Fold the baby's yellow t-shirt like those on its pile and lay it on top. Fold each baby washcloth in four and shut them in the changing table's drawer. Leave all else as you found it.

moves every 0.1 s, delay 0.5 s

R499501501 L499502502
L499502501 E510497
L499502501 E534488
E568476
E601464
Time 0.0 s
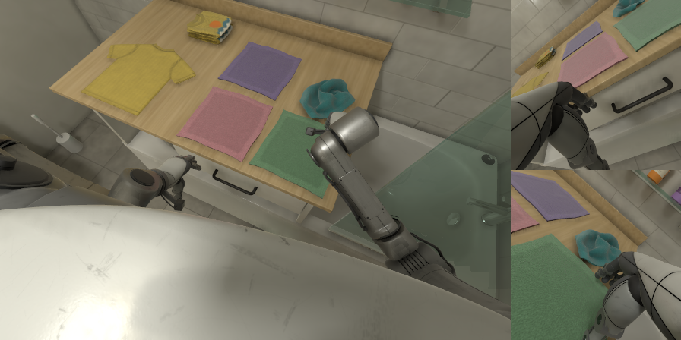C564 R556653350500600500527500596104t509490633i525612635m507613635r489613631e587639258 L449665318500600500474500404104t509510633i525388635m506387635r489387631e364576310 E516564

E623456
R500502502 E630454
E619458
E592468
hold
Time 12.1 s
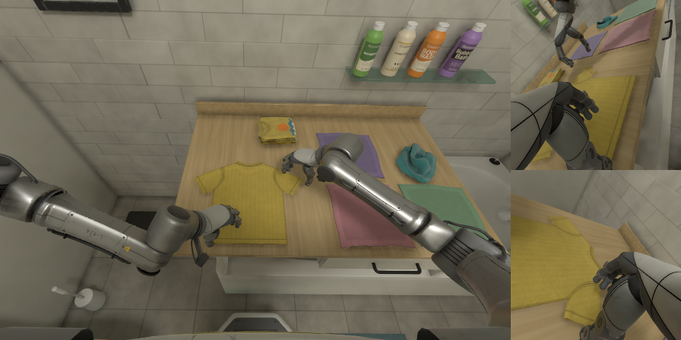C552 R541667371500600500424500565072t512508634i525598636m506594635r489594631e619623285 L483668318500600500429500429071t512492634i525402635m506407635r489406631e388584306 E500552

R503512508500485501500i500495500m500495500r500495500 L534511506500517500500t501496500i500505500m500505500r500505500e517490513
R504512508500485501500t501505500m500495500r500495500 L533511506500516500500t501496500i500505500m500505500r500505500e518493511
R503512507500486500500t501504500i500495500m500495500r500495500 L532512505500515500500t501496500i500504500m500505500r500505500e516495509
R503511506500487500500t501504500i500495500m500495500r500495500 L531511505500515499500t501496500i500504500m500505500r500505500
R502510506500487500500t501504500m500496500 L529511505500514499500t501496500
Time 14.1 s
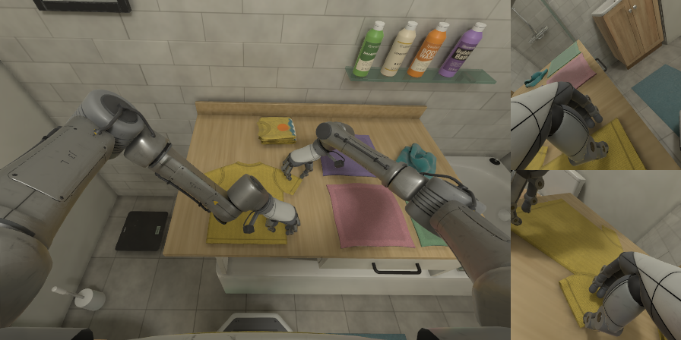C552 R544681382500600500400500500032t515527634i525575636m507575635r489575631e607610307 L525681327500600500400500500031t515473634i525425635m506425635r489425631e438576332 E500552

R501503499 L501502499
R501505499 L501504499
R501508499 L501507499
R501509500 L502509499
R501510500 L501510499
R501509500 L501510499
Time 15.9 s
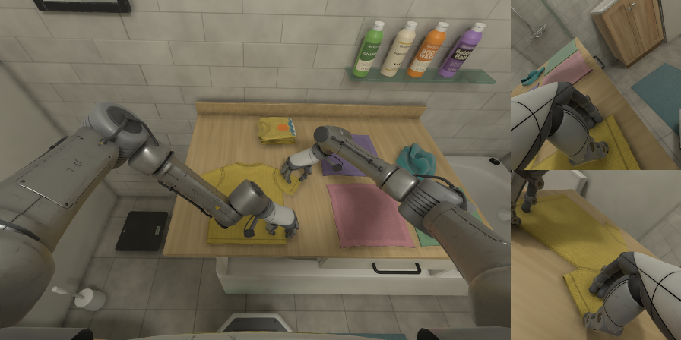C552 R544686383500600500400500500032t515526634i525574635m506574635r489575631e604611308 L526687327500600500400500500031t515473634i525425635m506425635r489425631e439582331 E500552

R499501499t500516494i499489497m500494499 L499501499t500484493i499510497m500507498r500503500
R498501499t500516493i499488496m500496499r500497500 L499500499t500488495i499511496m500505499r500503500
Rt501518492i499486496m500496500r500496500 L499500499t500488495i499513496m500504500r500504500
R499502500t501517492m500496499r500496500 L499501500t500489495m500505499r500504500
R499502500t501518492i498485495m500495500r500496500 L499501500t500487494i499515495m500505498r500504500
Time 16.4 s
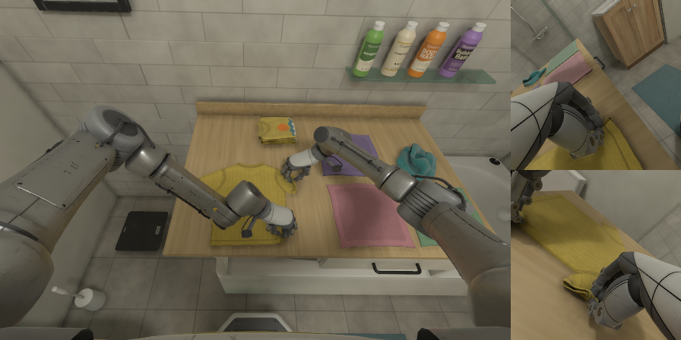C552 R543687382498600500400498500002t518547629i524563632m506566632r489568631e603612308 L525687327502600500400502500000t519450628i523437632m506433633r489431631e437583330 E500552

R498502499t501518492i498485494r500497500 L499501500t500488495m500505499r500503500
R498502499t501520491i498484494m499495499r500497500 L499501500t500487494i499514495m500505499r500503500
R498502499t501520491i498483494m499494498 L499502500t500487494
Rt501519491r500498500 L499501499t500488495r500503500
R500503499t501518492i497484494r500498500 Lt500490496i497514495
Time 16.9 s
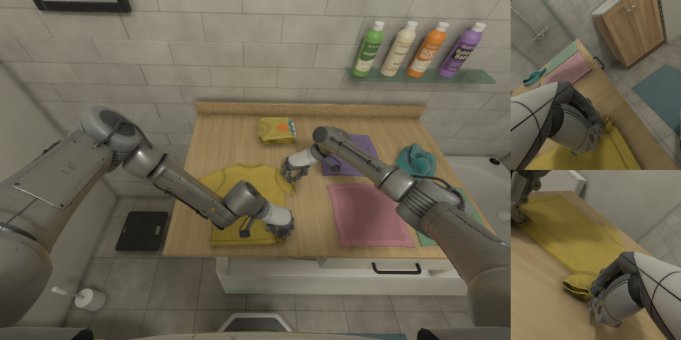C552 R542687382498600500400498500000t518548630i525562634m507561632r489563631e603612308 L524687327502600500400502500000t520446627i524438633m506439633r489436631e435583330 E500552

Rt501516494i497485495m500496499 Lt499492497i497513496m500504499
Rt501519491i497484494m500495498r500498500 Lt500489494i497516494m500505498r500502500
R501503500t502524488i497481492m500493497 L501502500t501484491i497519492m499507498
Rt503526487i497479491m500492497r500498500 Lt501482490m499507497
Rt503526487 Lt501482490
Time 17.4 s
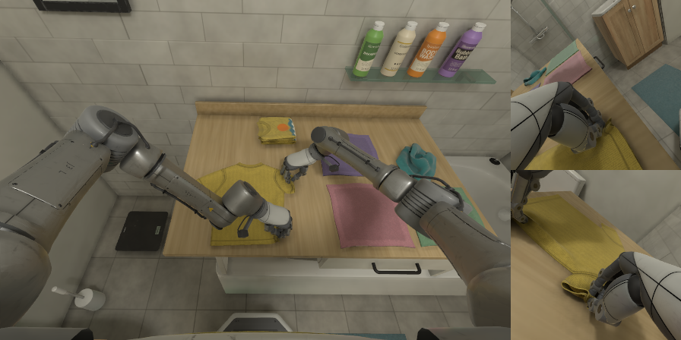C552 R541687382498600500400498500000t518548631i525562635m506559633r489559631e602612308 L522687327502600500400502500000t520444628i526438634m506441633r489440631e434583330 E500552

Rt503526486m500492496 Lt501482490i496519491r500501500
Rt503526486i490484493m500491496r500498500 Lt501482490
Rt503526486 Lt501482490m500506497
Rt503526486i492483492 Lt501482490
Rt503526486i497478490 Lt501482490
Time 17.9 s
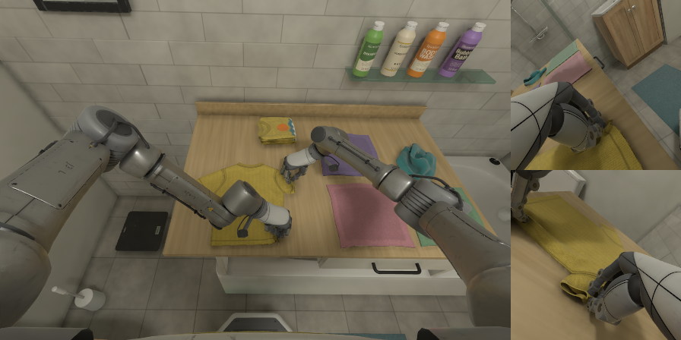C552 R541687383497600500400497500000t518549631i530558635m506559634r489556631e602612308 L522687327502600500400502500000t520444628i526439635m506444633r489443631e434583330 E500552

Rt503526487 Lt501482490i496520492r500501500
Rt503526487 Lt501482490
Rt503527486 Lt501482490
Rt503527486m500491496 Lt501481490r499501500
Rt503527486 Lt501480490m500506498
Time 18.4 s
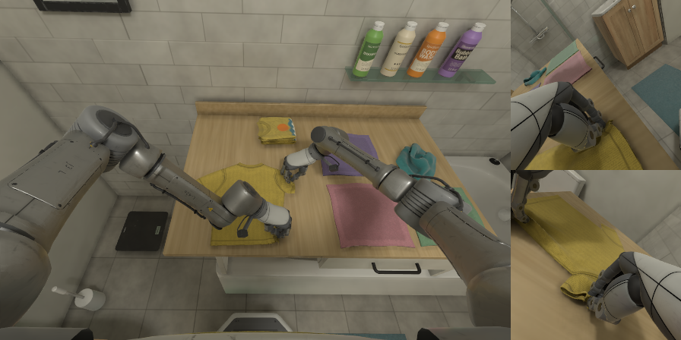C552 R541686383497600500400497500000t519549631i525561636m506559635r489554631e602612309 L522687327502600500400502500000t520444628i526439635m506444633r489443631e434583330 E500552

R501502500t503527486 L501501499500500499500t501480489r500502500
R498491500500501497500t503527485 L501498499500500497500t502480489i492519492m500507497
R494479500500501493500t503527485 L499494500500500494500t502480488
R488471500500500492500t503527485 L496492500500500493500t502480488i493519491m500507496r500501500
R482472498500500492500t503527485e487484519 L494492499500500492500t501481489i494522490r500501500
R475475498500500492500t503527485 L493493499500500492500t501481489m500502499
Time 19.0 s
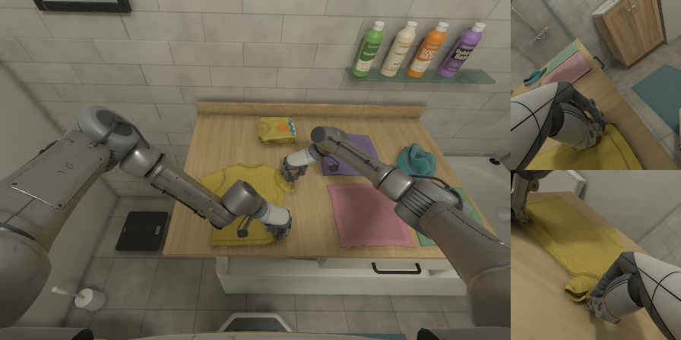C552 R541686383497600500400497499000t518548632i518562636m506558635r489554631e602612309 L522687327502600500400502500000t520444629i529441635m506444633r488444632e434583330 E500552

R470478499500500491500t503527485 L492494499500500492500t501482490i491517493m500502500
R466483500500500491500t503527485 L491495499500500492500t501482489i492519491
R463487500500500492500t503527485 L490496500500500492500t501482489i492521490r500501500
R461492499500500492500t503527485 L489498500500500492500t501482489m500503499
R470496498500500494500t503527485 L492500500500500494500t501482489i491520491
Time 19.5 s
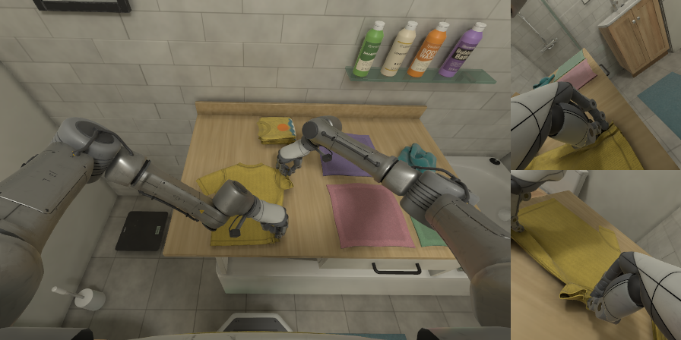C552 R535675382509600500400509500000t518548632i518562636m506558635r489554631e604608310 L521683327513599500401513500000t520441628i530442635m506450631r489446632e425587326 E500552

R486499498t503527485 L497501499500500497500t500487493i492516493m500501500r500497500
Rt503527485 Lt501496497i493511496m500498501
Rt503527485 Lt499503501i495506499m500496502
Rt503527485 Lt498511503i498504500m500494503
Rt503527485 Lt498511503i498503500
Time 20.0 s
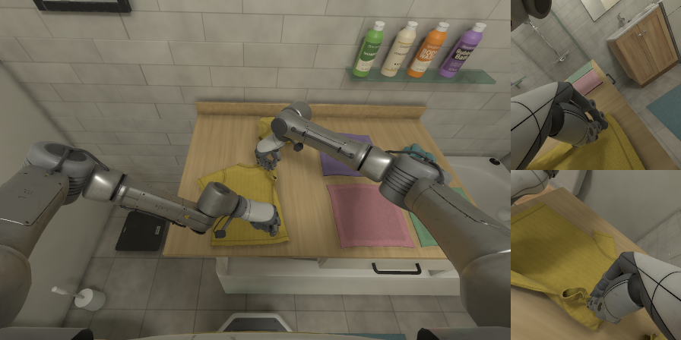C552 R517668382524597500403524500000t518548632i518562636m506558635r489554631e593603318 L516680327526596500404526500000t520441628i530442635m506451631r489448632e411594317 E500552

R500501499t503527485 Lt498509502
R501500498t503527485 L500500499
Rt503527485
Rt503527485
Rt503527485 L503501499
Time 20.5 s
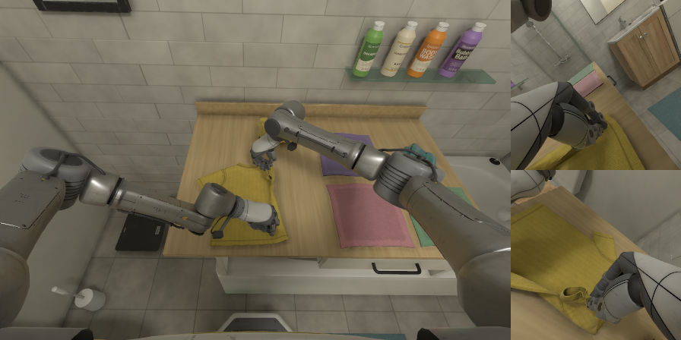C552 R515668382525597500403525500000t518548632i518562636m506558635r489554631e589603320 L515681327528596500404528500000t519446630i528440637m506448633r489444632e409595315 E500552

R501500499t503527485
Rt503527485 L503500500500500501500t499503501m500499501r500499500
Rt503527485 L505499500t499506501i501497500m500497500r500497500
Rt503527485 L508498501500500502500t498509501i501495500m500494500r500494500
Rt503527485 L509498501500500503500t499506501i500496500m500496500r500496500
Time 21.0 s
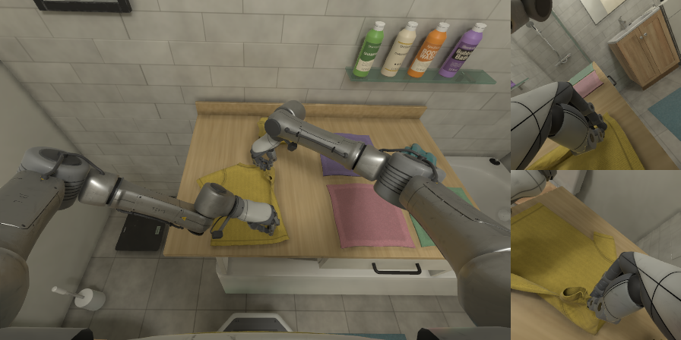C552 R516668382525597500403525500000t518548632i518562636m506558635r489554631e590603319 L515680327528596500404528500000t518452631i526442637m506445635r489444632e409595315 E500552

Rt503527485 L509498502500500503500t499506502i499495500m500494501r500494500
Rt503527485 L509499502500500503500
Rt503527485 L508499502500500503500t499504500i499496499m500495500r500495500
Rt503527485 L508499502500500503500t500501500i499499499m500499500r500498500
Rt503527485 L508499502500500503500t500503500i499497499m500496500r500496500
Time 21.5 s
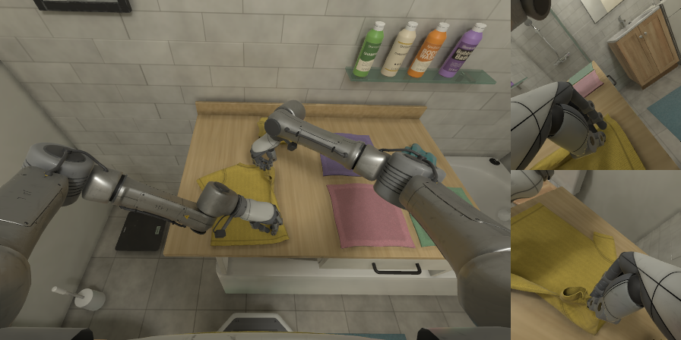C552 R516667382525597500403525500000t518548632i518562636m506558635r489554631e590603320 L517680327526597500403526500004t517460632i527439637m506441635r489440632e411594317 E500552

Rt503527485 L508500501500500503500t500501501i500498500m500498500r500498500
Rt503527485 L508500502500500504500t499504501i500495500m500495500r500495500
Rt503527485 L508500502501500504500t500501500i500499500m500498500r500498500
Rt503527485 L508501502501500504500t499504500i500496500m500495500r500496500
Rt503527485 L508501502500500505500t500501500i499500500m500499500r500500499
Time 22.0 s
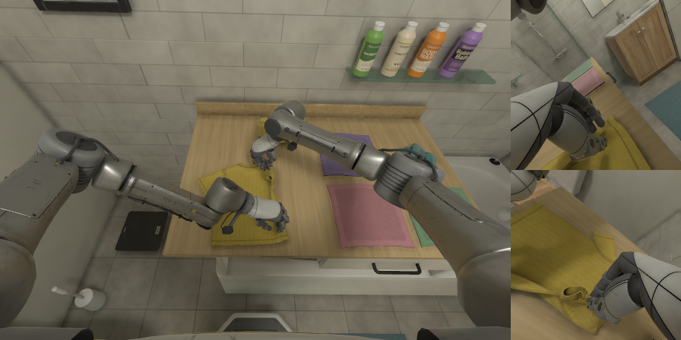C552 R516667382525597500403525500000t518548632i518562636m506558635r489554631e590603319 L520679328521598500402521500014t516465634i525434636m506435635r489434632e417590322 E500552

Rt503527485 L508502502500500505500t499504500i500497500m500497500r500497500
Rt503527485 L507502502500500505500t500501500i500499500m500499500r500499500
Rt503527485 L505504502500500505500t499504500i500496500m500496500r500496500
Rt503527485 L504504502500500505500t500501500i500499500m500499500r500499500
Rt503527485 L504505501500500504500t499504500i500496500m500497500r500496500
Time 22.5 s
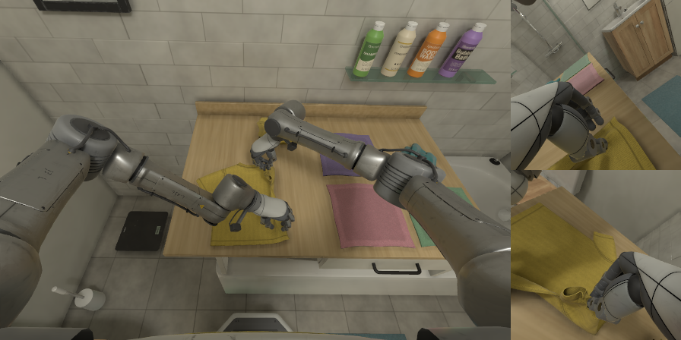C552 R515667382525597500403525500000t518548632i518562636m506558635r489554631e590603319 L523679330515599501401515500023t515469634i525430636m506429635r489429632e424585326 E500552

Rt503527485 L504506500500500504500t499505500i500495500m500495500r500495500
Rt503527485 L503514500500500503500i500495500r500495500
Rt503527485 L502521499500500503500
Rt503527485 L501518499
Rt503527485
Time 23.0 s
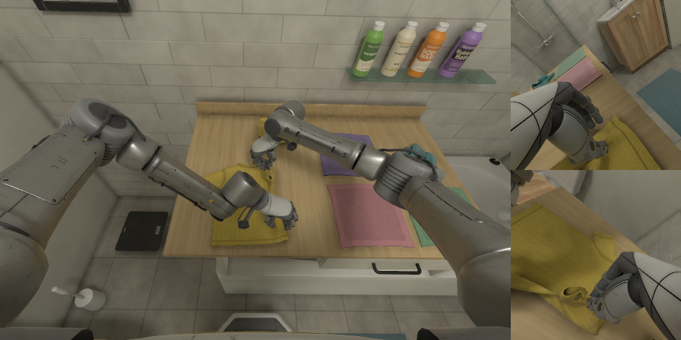C552 R515667382525597500403525500000t518548632i518562636m506558635r489554631e590603319 L525680331506600500400506500029t515472634i525427636m506426635r489426631e433579330 E500552

Rt503527485
Rt503527485
Rt503527485 Lt500497500i500502500m500502500r500501500
Rt503527485 L500502500500500500500m500501500r500505500
Rt503527485 L500502500500500501500t501491498i500504499m500502499r500506500
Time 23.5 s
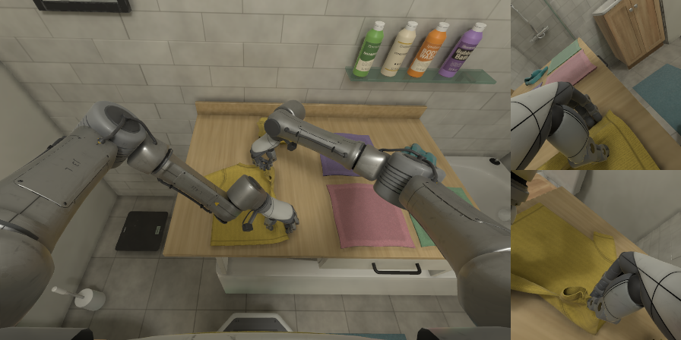C552 R515667382525597500403525500000t518548632i518562636m506558635r489554631e590603319 L525687331502600500400502500039t514477634i525421636m506421636r489421631e438581331 E500552

Rt503527485 L499502500t501486497i500507499m500504499r500505500
Rt503527485 L500502499t501485497i499507499r500503500
Rt503527485 L499501499500500500500t500490498i499505499m500503499
Rt503527485 L499500499t500493499i500504499m500503500r500503500
Rt503527485 L499500500t499496499i500504499m500504500r500503500
Rt503527485 L499501500t499497500r500503500
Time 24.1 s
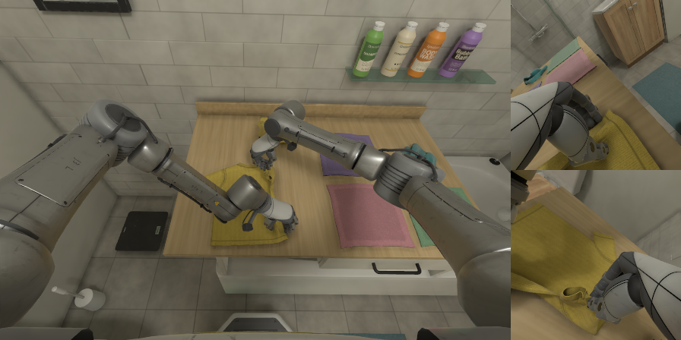C552 R515667382525597500403525500000t518548632i518562636m506558635r489554631e590603320 L525687331500600500400500500032t515472633i525425635m506423635r489426631e439580331 E500552

Rt503527485 L499501499t499497500i500503500m500503500r500503500
Rt503527485 L499501499t499497500i500503500m500502500r500503500
Rt503527485 L499501499t499497499i500503500m500503500r500503500
Rt503527485 L499501500t499496499i500503500m500503500r500503500
Rt503527485 Lt499496499i500503499m500503499r500503500
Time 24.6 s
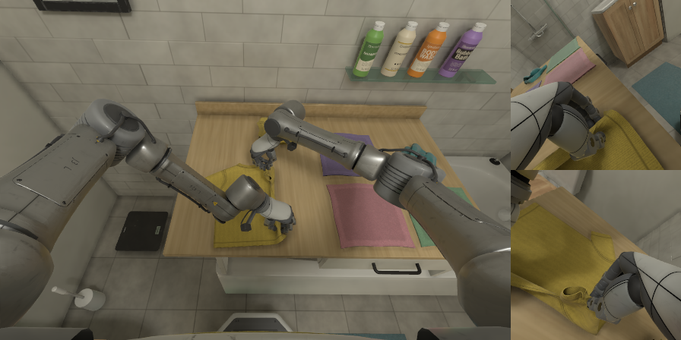C552 R515667382525597500403525500000t518548632i518562636m506558635r489554631e590603319 L524687331500600500400500500011t517458631i524433634m506429634r489430631e438580331 E500552

Rt503527485 L499500499t499496499m500503499
Rt503527485 L499501499t499497499i500503499r500502500
Rt503527485 L499501499t499497499
Rt503527485 L499501500t499497499m500501500
Rt503527485 L499501500t499496499r500501500
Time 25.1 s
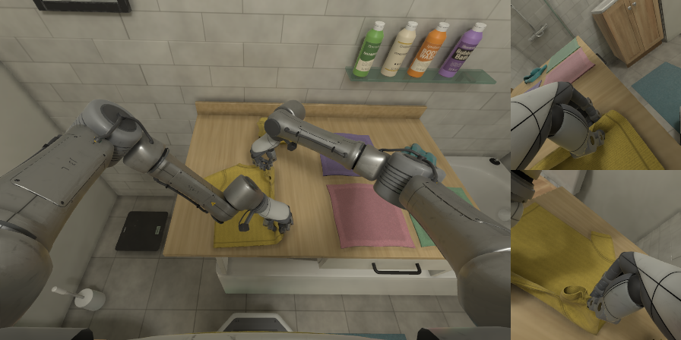C552 R515667382525597500403525500000t518548632i518562636m506558635r489554631e590603319 L522687331500600500400500500004t518455631i524437634m506433634r489435631e437580331 E500552

Rt503527485 Lt499496499i499503499m500501500
Rt503527485 L501501499t499496499i499504499
Rt503527485 Lt499496499m500502500r500501500
Rt503527485 Lt499496499
R501501499t503527485 Lt499496499i500505499r500501500
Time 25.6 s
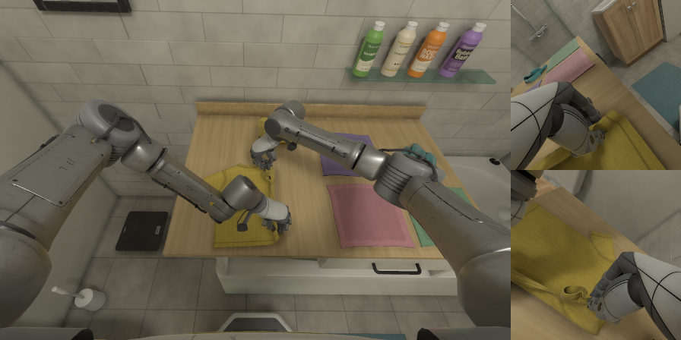C552 R515667382525597500403525500000t518548632i518562636m506558635r489554631e590603319 L521687331500600500400500500002t518454631i525437634m506435634r489437631e436580331 E500552

R496502499500500498500t503527485 L500499499500500498500t500495499r500501500
R490503498500500496500t503527485 L498497500500500495500t500495498m500502499
R484505498500500495500t503527485 L496497499500500493500t500494498i499506499r500502500
R482507497500500494500t503527485 L496497500500500492500t500494498m500503500
R482508497501500494500t503527485 L496497499500500491500t500494498i499506498
R483509497501499494500t503527485 L496497500500500490500t500493498i499506498r500501500
R484511497500499494500t503527485 L496499499500500489500t500493498i499507498m500503499r500501500
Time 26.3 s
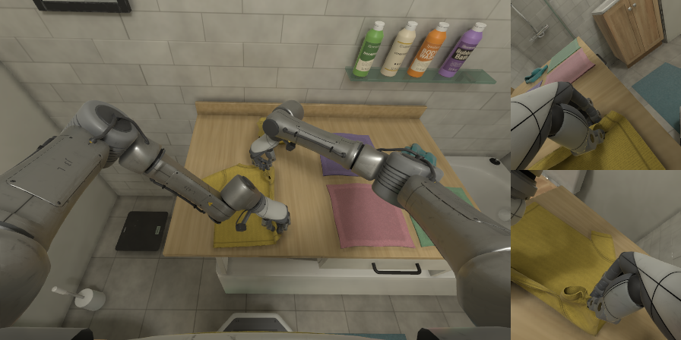C552 R514668382527596500404527500000t518548632i518562636m506558635r489554631e588603320 L520686331502600500400502500001t518454632i525437634m506437634r489439631e434581330 E500552

R485512496500500494500t503527485 L495500499500500489500t500493498
R485514497500500494500t503527485 L495501499500500490500t500492497r500501500
R487515497500500494500t503527485 L495501499500500490500t500492497i499508497m500503499r500501500
R488516496500500495500t503527485 L496501499500500490500t500492497r500501500
R490516496501500496500t503527485 L495501499500500491500t500492497
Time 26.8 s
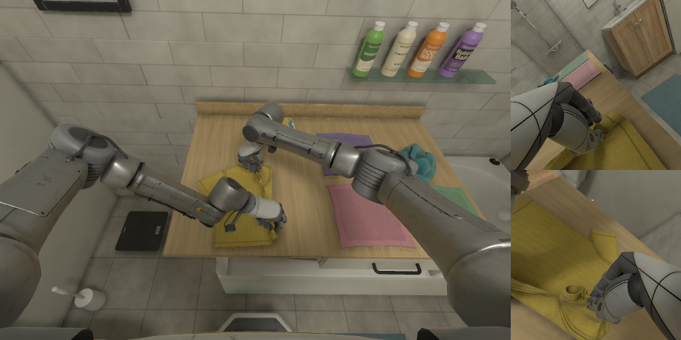C552 R506671382537593500407537500000t518548632i518562636m506558635r489554631e578602322 L519684331517598500402517500000t518454632i525438635m506438635r489441631e422589324 E500552

R492515496501500496500t503527485 L497501499500500492500t500492497
R495513496500500496500t503527485 L498502499500500493500t500492497
R498509495t503527485 L499502499500500495500t500492497
Rt503527485 L500501499t500492497
Rt503527485 Lt500492497
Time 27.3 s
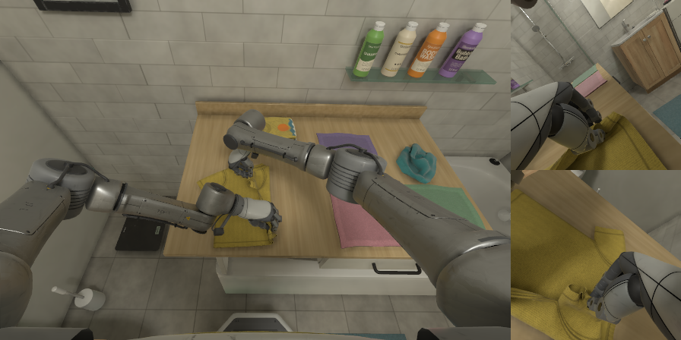C552 R499679381547588499412547500000t518548632i518562636m506558635r489554631e563602323 L517684331535594500406535500000t518454632i525438635m506439635r489442631e411600313 E500552

Rt503527485 Lt500492497
Rt503527485 Lt500492497
Rt503527485 Lt500492497
Rt503527485 Lt500492497
Rt503527485 L501501499500500502500t500495498i499506498m500502499r500499500
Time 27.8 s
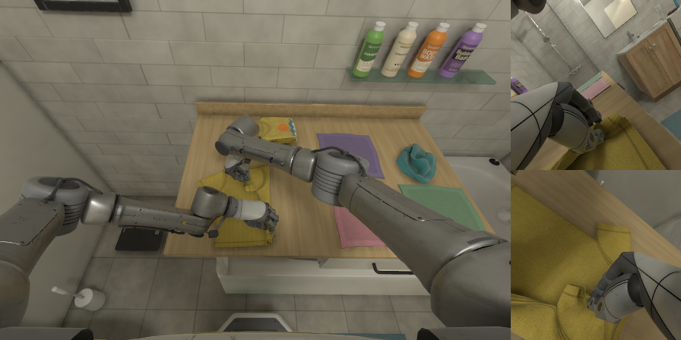C552 R496683380551586500414551500000t518548632i518562636m506558635r489554631e554602321 L516684331543590500410543500000t518454632i525438635m506439635r489442631e407606306 E500552

Rt503527485 L501501499500500504500t499502501i500502500m500500499r500496500
Rt503527485 L501501499500500505500t498508501i500498500m500497500r500493500
Rt503527485 L500500499500500505500t499508502i500499500m500498501r500495500
Rt503527485 L499501499500500506500t498510501i500495500m500496501r500495500
Rt503527485 L499500500500500506500t499504500i500498500m500499500r500498500
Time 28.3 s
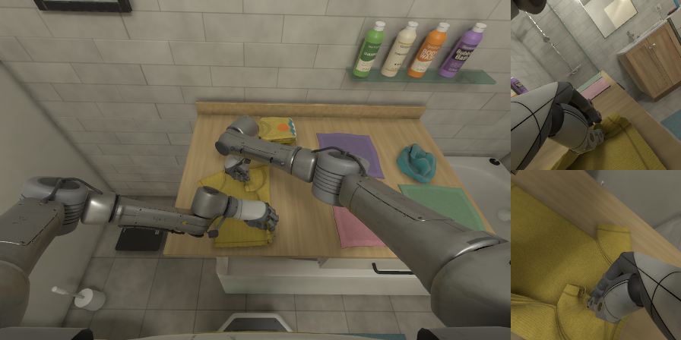C552 R496683380550586500414550500000t518548632i518562636m506558635r489554631e554602321 L515684331542591500409542500000t518454632i525438635m506439635r489442631e407606306 E500552

Rt503527485 L499501499500500506500t499504500i500496500m500496500r500496500
Rt503527485 L498500499500500506500t500501500i500499500m500499500r500499500
Rt503527485 L498500499500500506500t499503500i500496500m500496500r500496500
Rt503527485 L498500499500500507500t500501500i500499500m500499500r500498500
Rt503527485 L498500498500500508500t499504500i500496500m500496500r500496500
